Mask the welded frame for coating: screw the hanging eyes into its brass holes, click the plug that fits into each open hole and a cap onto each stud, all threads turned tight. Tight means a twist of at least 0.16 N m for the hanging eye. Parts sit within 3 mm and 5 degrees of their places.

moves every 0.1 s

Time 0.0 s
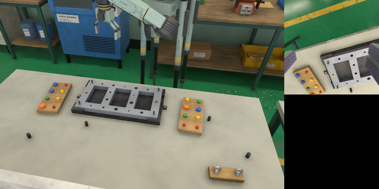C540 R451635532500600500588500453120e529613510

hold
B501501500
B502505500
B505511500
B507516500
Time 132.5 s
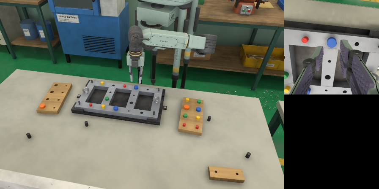C540 R490674486500600500600500491031e578630499

hold
hold
hold
B500501500
B499505500
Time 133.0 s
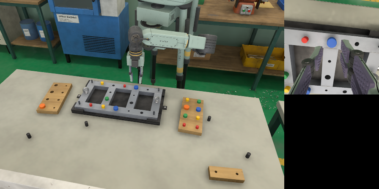C540 R490674486500600500600500491034e578630499

B498511500
B496518500
B494525501
B493530501
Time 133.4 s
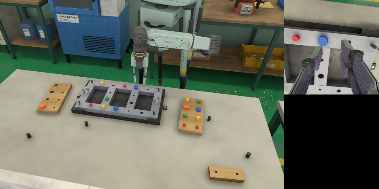C540 R497674484500600500600500491034e585630497

B492535501
B492538500
B492541501
B491542501
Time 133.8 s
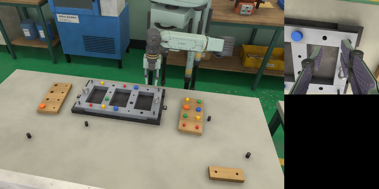C540 R510674480500600500600500491034e600630493

B491541501
B492537500
B493535500
B493530501
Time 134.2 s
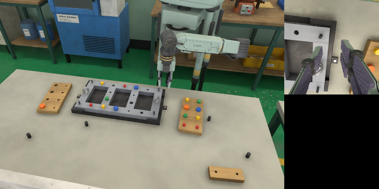C540 R527674475500600500600500492034e617630488

B494524501
B496517500
B498510500
hold
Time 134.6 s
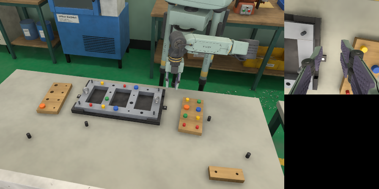C540 R537674472500600500600500492034e625630486

hold
hold
hold
hold
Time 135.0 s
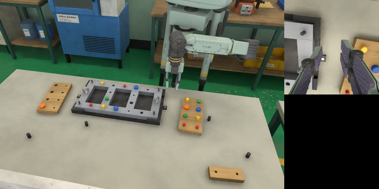C540 R537674472500600500600500492034e625630486

R505496492
R512492483e507492511
R521493471e511489518
R527498463e511497516
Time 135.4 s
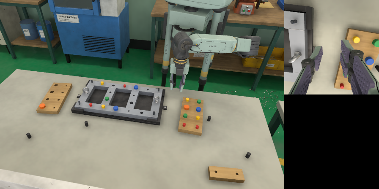C540 R543672464500600500600500492034e627628490

R530502458e510505511
R530505457e507497511
R530508457e505495509
R531511457e504503504
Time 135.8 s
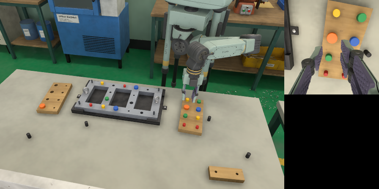C540 R556674446500600500600500492034e630628495

R529516459e503512499
R526520463
R518522473
R510520485
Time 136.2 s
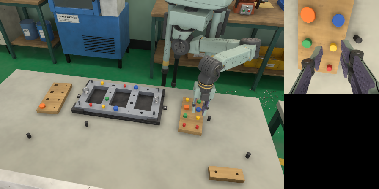C540 R565682433499600500600501492034e631633494

R504513493
hold
hold
R500500500500500500500
R500501500
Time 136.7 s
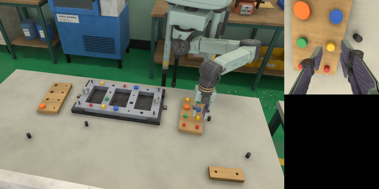C540 R566684432500600500600500492034e631635493

R499509501
R498516501500500500466
R499514500
R500508500
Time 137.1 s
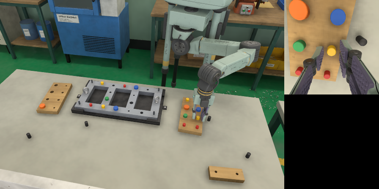C540 R566689432500600500600500492026e632637493

hold
hold
hold
hold
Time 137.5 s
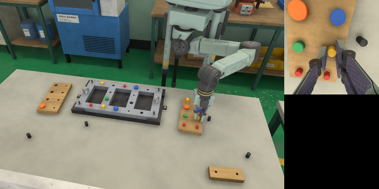C540 R566690432500600500600500492015e632638493

hold
hold
R499500500
hold
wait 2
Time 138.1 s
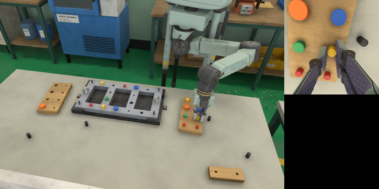C540 R565690432500600500600500492015e632638493

R500489500
R497477501
R486470506
R473472511
